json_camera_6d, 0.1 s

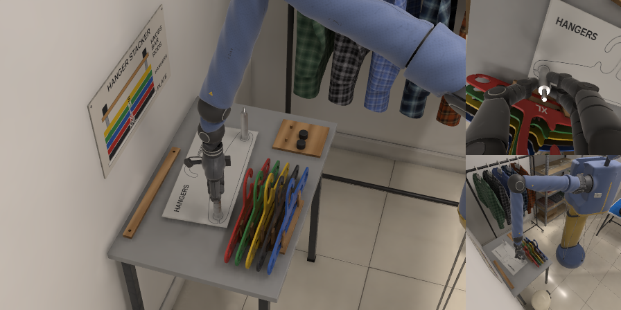R -52 116 2161, 3 71 71, -3 -71 71, 13, tips 0 -20 177, 15 14 178, -15 16 179. Base. Camera 2504, -3 -71 -71
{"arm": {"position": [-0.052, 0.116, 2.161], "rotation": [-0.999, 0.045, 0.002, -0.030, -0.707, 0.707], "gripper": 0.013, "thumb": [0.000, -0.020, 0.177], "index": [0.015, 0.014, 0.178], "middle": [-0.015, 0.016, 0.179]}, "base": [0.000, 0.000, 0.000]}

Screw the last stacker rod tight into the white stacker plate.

{"arm": {"position": [-0.053, 0.117, 2.161], "rotation": [-0.904, -0.282, 0.322, 0.427, -0.656, 0.623], "gripper": 0.000, "thumb": [0.000, -0.003, 0.170], "index": [0.015, 0.003, 0.173], "middle": [-0.015, 0.002, 0.173]}, "base": [0.000, 0.000, 0.000]}
